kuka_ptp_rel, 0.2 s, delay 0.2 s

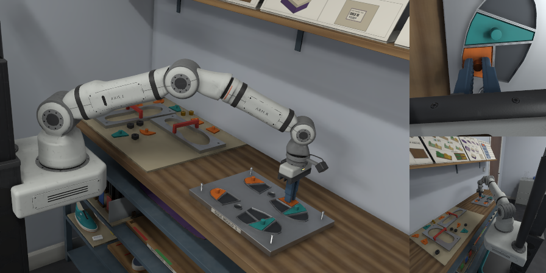R joints 46 62 51 0 67 36, 566 -521 40, 0 0 -100, -99 -14 0, 12. Torso joints 508. Base. Camera -442 -1271 763, 59 69 -41, 78 -62 9

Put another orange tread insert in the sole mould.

PTP_REL {A1 -0.02, A2 0.14, A3 -0.25, A4 0.08, A5 0.20, A6 -0.02}
GRIP(26.6)
